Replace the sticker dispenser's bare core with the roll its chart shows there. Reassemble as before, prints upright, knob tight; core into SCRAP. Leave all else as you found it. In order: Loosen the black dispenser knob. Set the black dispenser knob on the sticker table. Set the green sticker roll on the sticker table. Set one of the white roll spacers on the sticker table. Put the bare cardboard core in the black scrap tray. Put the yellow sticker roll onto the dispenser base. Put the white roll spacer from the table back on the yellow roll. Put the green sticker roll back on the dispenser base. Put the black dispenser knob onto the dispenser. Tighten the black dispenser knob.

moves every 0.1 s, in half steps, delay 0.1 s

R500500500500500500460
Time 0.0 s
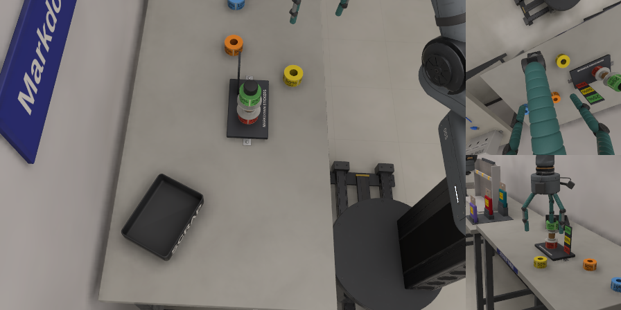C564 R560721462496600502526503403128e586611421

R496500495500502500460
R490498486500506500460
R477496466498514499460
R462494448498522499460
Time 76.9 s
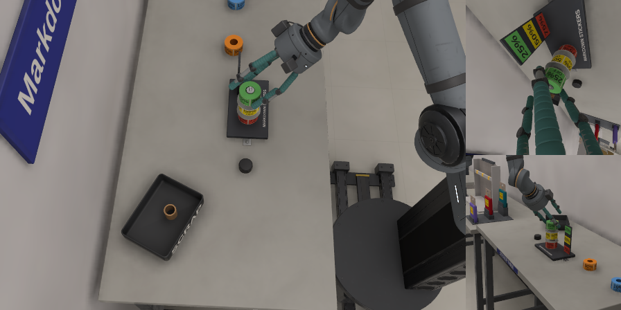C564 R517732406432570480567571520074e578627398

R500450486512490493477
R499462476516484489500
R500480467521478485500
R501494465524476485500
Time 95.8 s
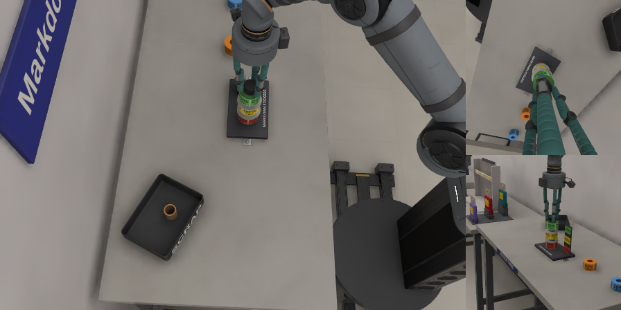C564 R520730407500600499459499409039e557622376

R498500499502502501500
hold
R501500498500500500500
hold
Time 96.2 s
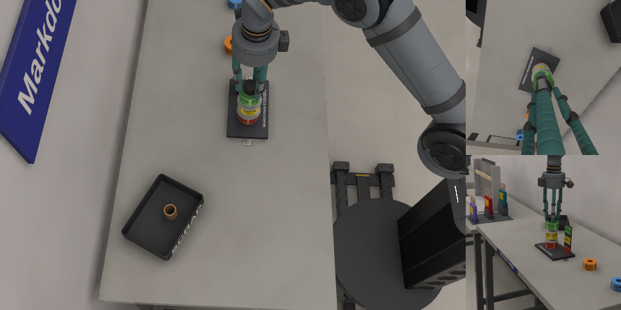C564 R520730407500600500456500410044e557622376

hold
R499500502
R500500500500492500500
R500500500500454500500
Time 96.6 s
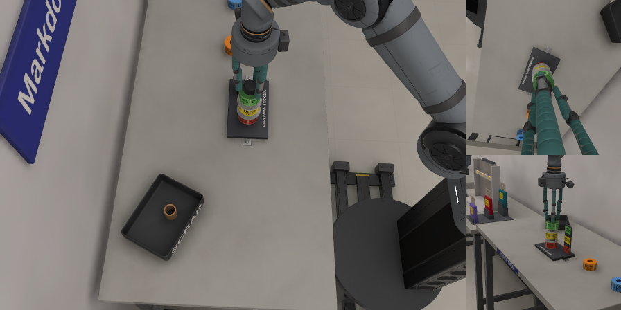C564 R520730407500600500457500410044e557622376

R500500500500414500500
R500500500500394500500
R500500500500390500500
R500500500500390500500e497500505
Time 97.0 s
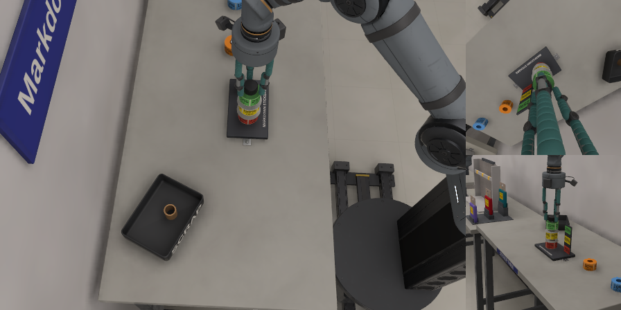C564 R520730407500600500528500404044e556620377

R500500500500390500500
R500500500500388500500
R500500500500390500500
R500500500500390500500
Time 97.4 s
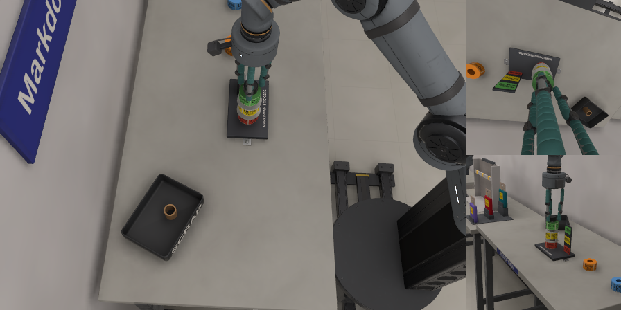C564 R520730407500600500585500447044e556620378

R500500500500390500500
R500500500500390500500
R500500500500390500500
R499500502500390500500
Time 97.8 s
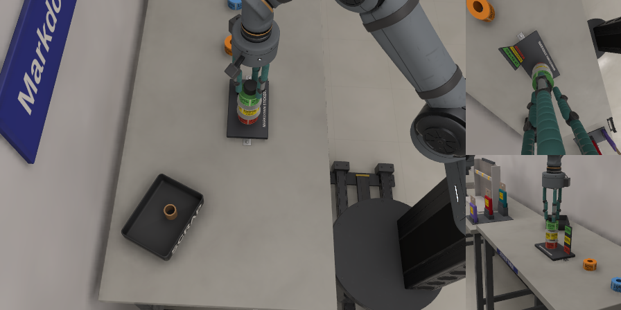C564 R520730407500600500593500537044e556617380

R500500500498390499500
R500500500498390499500
R500500500500390500500
R500500500500390500500
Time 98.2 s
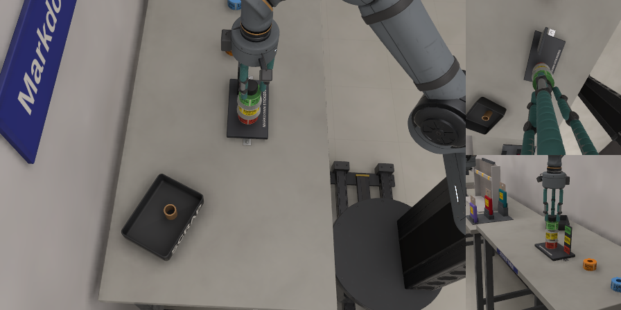C564 R520730407500600500536500593044e555616382

R501500498500390500500
R500500500500390500500
R500500500500392500500
R500500500500392500500
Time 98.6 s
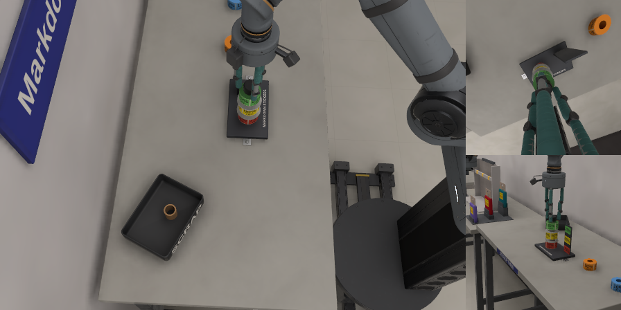C564 R520730407500600500456500590044e555615384

R500500500500390500500
R500500500500390500500
R500500500500390500500
R500500500500390500500
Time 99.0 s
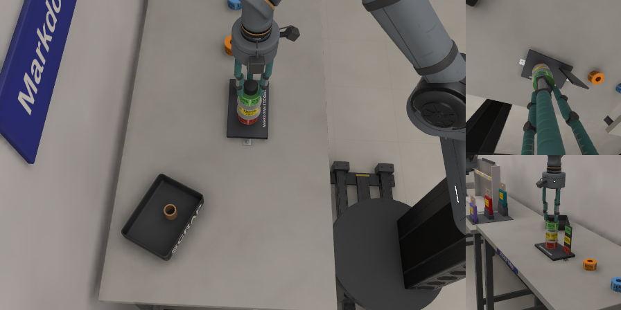C564 R520730407500600500407500538044e555614386

R500500500500390500500
R499500502500390500500
R499500502500398500484
R500500500500440500500
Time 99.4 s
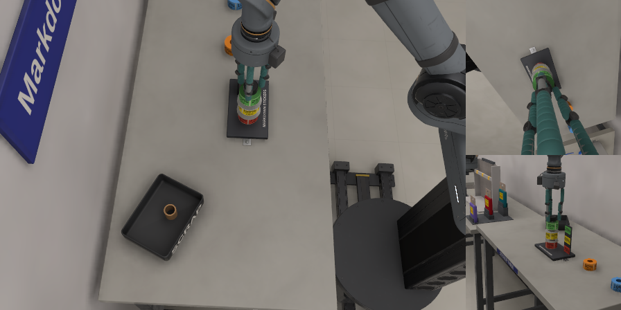C564 R520730407500600500410500457044e556613388

R500500500500490500500
R501500498500544500500
R500500500500588500500
R500500500500608500500e496504483
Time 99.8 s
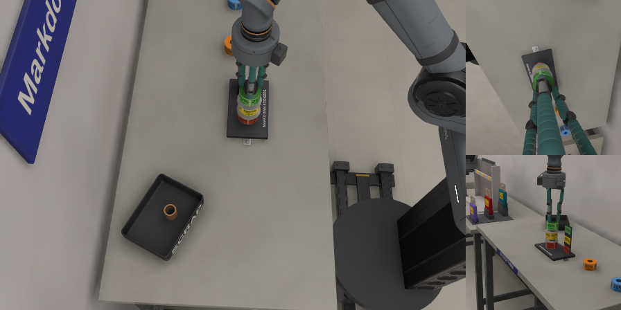C564 R520730407500600500404500473034e556613388

R498500499500610500493
R499500497500610500500
R498500499500610500500
R498500499500610500500
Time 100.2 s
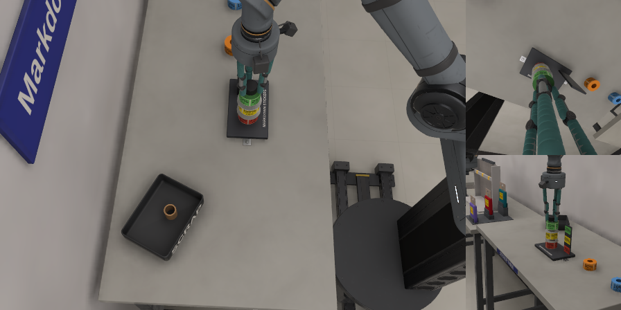C564 R520730407500600500410500543033e555614385

R498500499499610502500
R498500499499610502500
R498500499500610500500
R498500499500608500500
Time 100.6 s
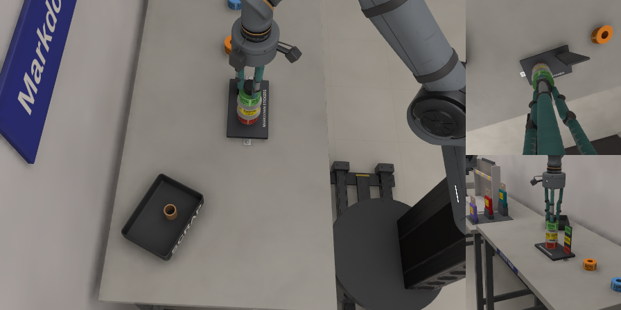C564 R520730407501600500481500598033e555615383

R498500499499608502500
R498500499499610502500
R498500499500610500500
R498500499500610500500
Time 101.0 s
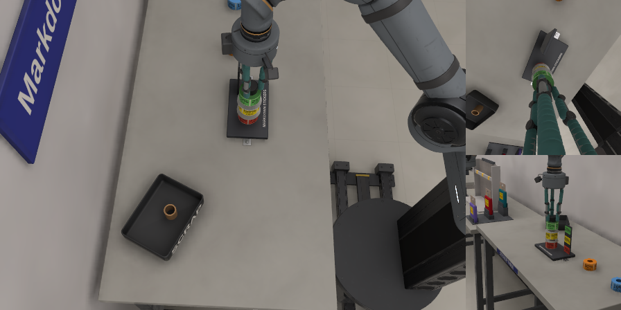C564 R520730407501600500559500581033e555617382

R498500499500610500500
R498500499500610500500
R500500500502610501500
R500500500502608501500
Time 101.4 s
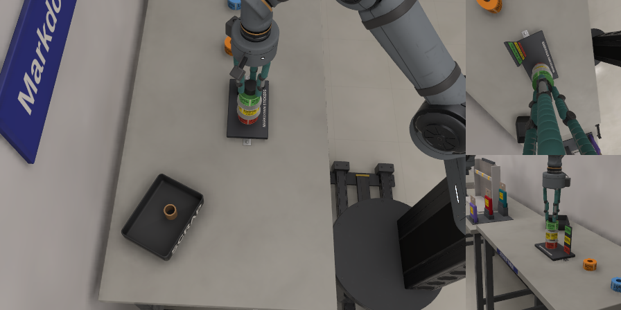C564 R520730407501600500598500521033e555618381

R500500500500610500500
R500500500500610500500
R500500500500610500500
R500500500500610500500
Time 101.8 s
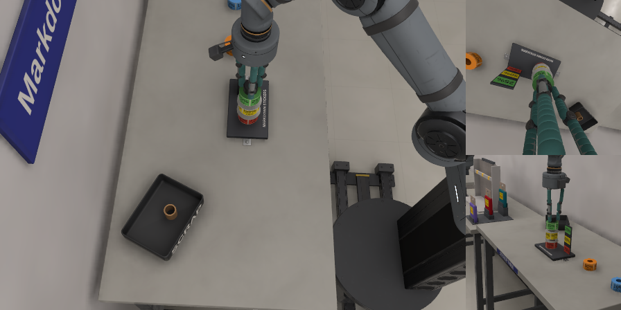C564 R520730407500600500575500434033e556620379

R500500500500610500500
R500500500500610500500
R500500500500610500500
R500500500500608500500
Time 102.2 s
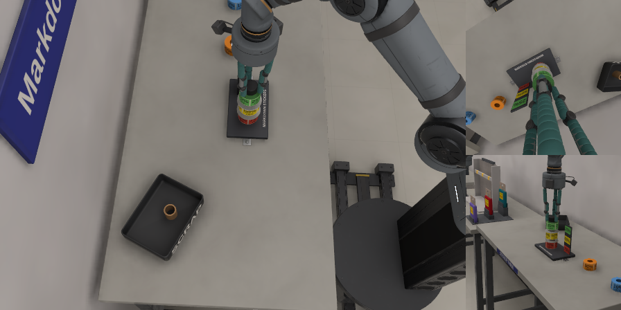C564 R520730407500600500513500401033e556621377

R500500500500602500510e505514489
R500500500500564500500
R500500500500522500500
hold
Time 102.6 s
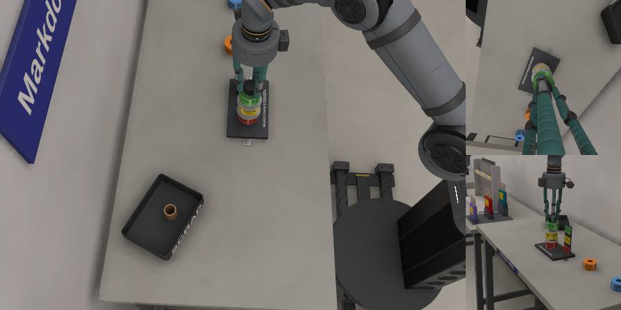C564 R520730407500600500455500411044e557623376

hold
hold
hold
R500500500500454500500
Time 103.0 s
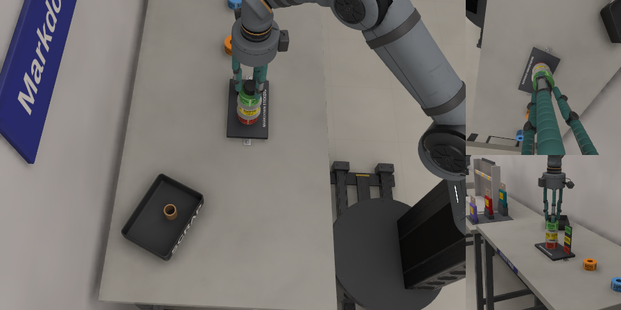C564 R520730407500600500456500410044e557623376

R500500500500408500500
R500500500500390500500
R500500500500390500500
R500500500500390500500
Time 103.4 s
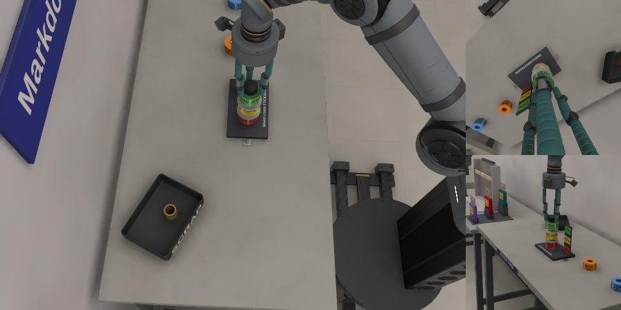C564 R520730407500600500519500402044e557622377

R500500500500390500500
R502500501500390500500
R500500500500390500500
R500500500500390500500
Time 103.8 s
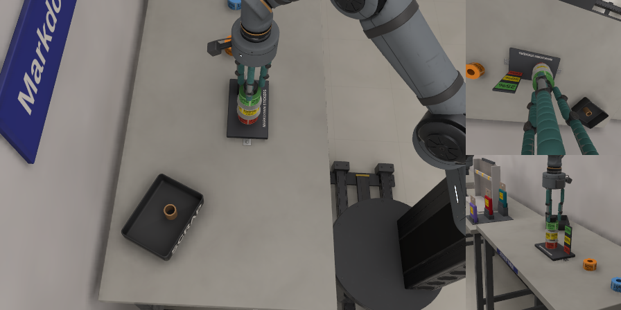C564 R520730407500600500590500456044e556620379

R500500500500390500500
R500500500500392500500
R500500500500390500500
R500500500500390500500
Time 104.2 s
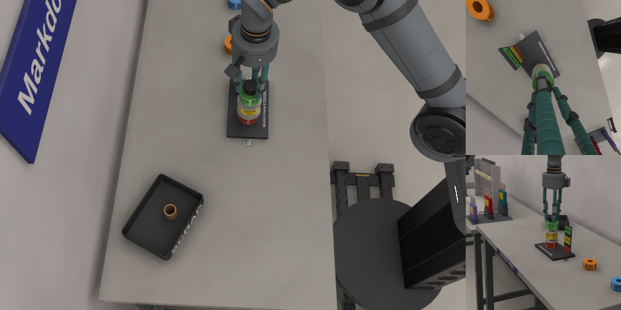C564 R520730407500600501596500527044e556618380

R500500500498390499500
R500500500498390499500
R500500500500390500500
R500500500500390500500
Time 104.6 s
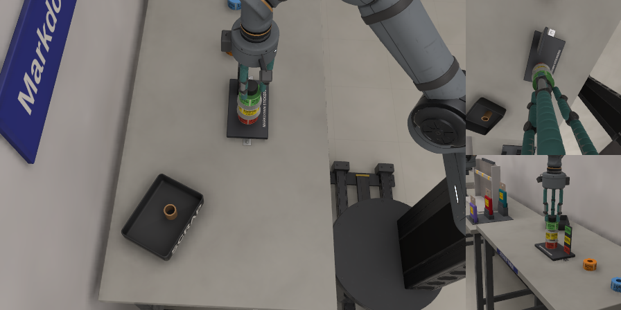C564 R520730407500600500536500593044e555616382

R500500500500390500500
R500500500500390500500
R500500500500390500500
R500500500500390500500
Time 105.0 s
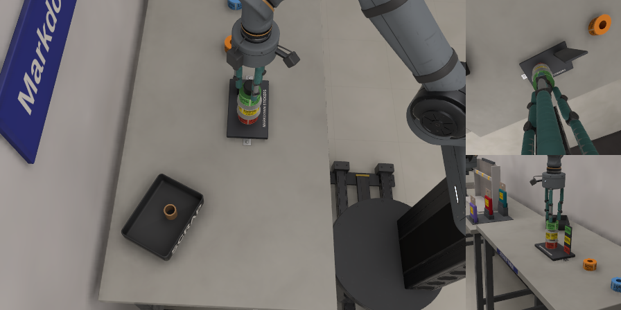C564 R520730407500600500465500594044e555615384

R500500500500390500500
R500500500500390500500
R500500500501390498500
R500500500501392498500
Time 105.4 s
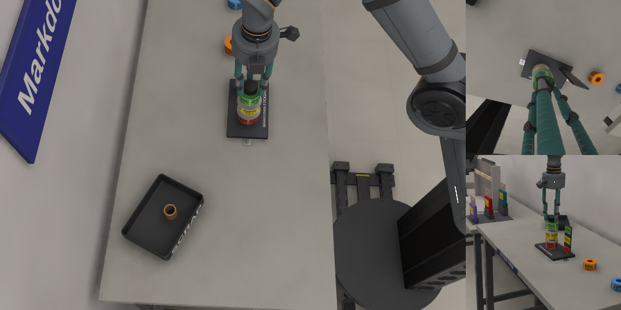C564 R520730407500600500407499537044e555614386

R500500500500390500500
R500500500498390499500
R500500500498398499484e501500503
R500500500500438500500
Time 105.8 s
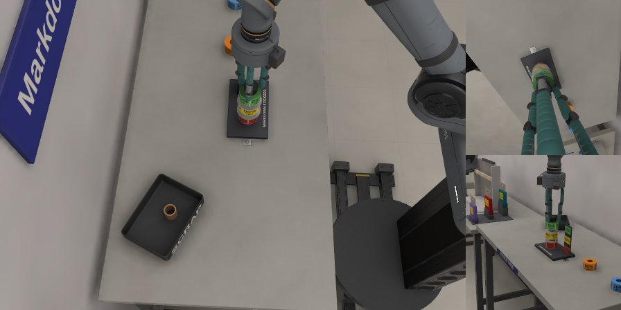C564 R520730407500600500409500458044e556614388

R498500499500488500500
R500500500500546500500
R499500502500590500500
R500500500500606500500
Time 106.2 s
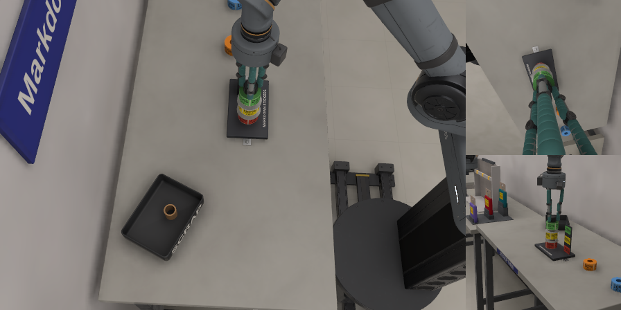C564 R520730407500600500407500463034e555614388

R500500500500610500493
R500500500500610500500
R500500500500610500500
R500500500500610500500
